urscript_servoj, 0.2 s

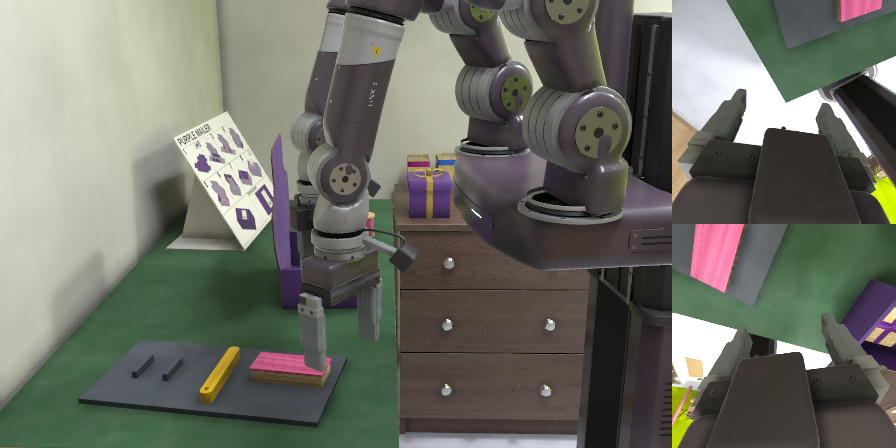R joints -24 25 32 103 -1 21 2, 372 -50 135, -2 -2 -100, 40 -92 1, 94. L joints 8 17 38 109 1 16 -54, 360 230 139, -1 -1 -100, -71 -71 1, 94. Torso joints 778. Base. Camera 418 1099 561, -6 -96 -29, -100 7 -2
servoj([-0.4231, 0.4447, 0.5509, 1.8012, -0.0251, 0.3654, 0.0387]) # right
rq_move(0) # right
servoj([0.1406, 0.3038, 0.6601, 1.9106, 0.0247, 0.2721, -0.9481]) # left
rq_move(0) # left
set_torso([0.778])
set_base([0.000, 0.000, 0.0000])

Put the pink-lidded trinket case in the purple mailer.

servoj([-0.4949, 0.5421, 0.4951, 1.6638, -0.0028, 0.4520, 0.3513]) # right
servoj([0.2727, 0.3545, 0.6288, 1.8410, -0.0141, 0.3177, -1.0418]) # left
set_base([0.000, 0.000, 0.0001])
